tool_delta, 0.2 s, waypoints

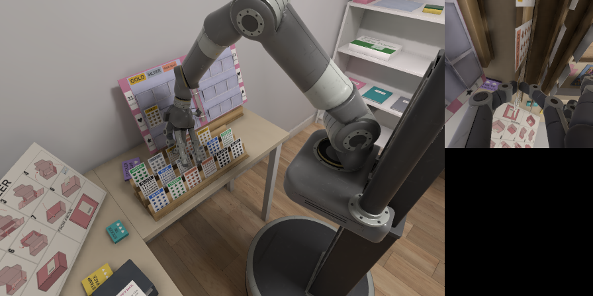R -208 673 724, -28 93 -26, 67 -1 -74, 0, tips 0 -12 175, 30 119 161, 0 9 177, -30 116 164. Base. Camera 1558, -2 68 73, 100 3 0

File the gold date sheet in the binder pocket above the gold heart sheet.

R492498481500500500500t500504499i500492506m500494498r500500500 B500500500
